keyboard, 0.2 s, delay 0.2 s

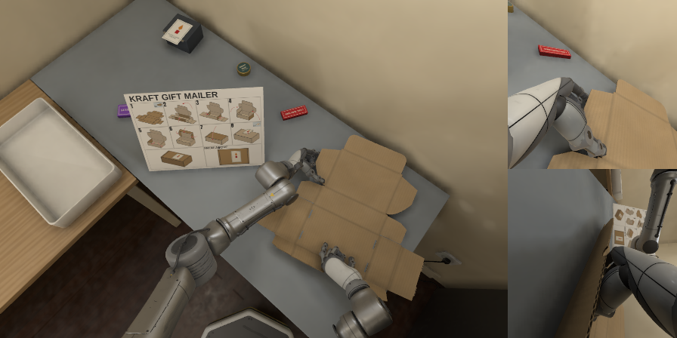R 256 1013 88, 33 75 57, -86 -1 51, 49, tips 11 7 135, 13 96 136, 7 48 70, -11 45 62. L 222 995 383, 85 51 -16, -3 -26 -97, 61, tips 10 2 134, 16 -104 136, 7 -47 80, -11 -43 71. Base. Camera 1026, -1 93 35, 100 2 0

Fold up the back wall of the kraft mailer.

R> z9 thumb 0 -1 0 index 0 1 -1 middle 0 0 1 ring 0 -1 1 L> a5 r32 s10 i5 e5 l1 x10 thumb 0 -9 1 index 1 8 1 middle 0 0 -3 ring 0 0 -2
